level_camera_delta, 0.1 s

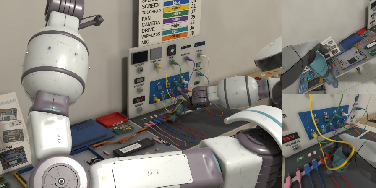R 166 874 1847, -56 82 11, 19 0 98, 20, tips 24 30 133, 25 86 135, 9 55 93. L -241 405 1096, 0 100 0, 63 0 -78, 119, tips 21 14 152, 30 -130 154, 6 -130 154. Base. Camera 887, 1 38 93, 100 -1 0

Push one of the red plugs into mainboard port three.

R500505502501500500499t500501500i500499500m500500500 L500500500 B500500500
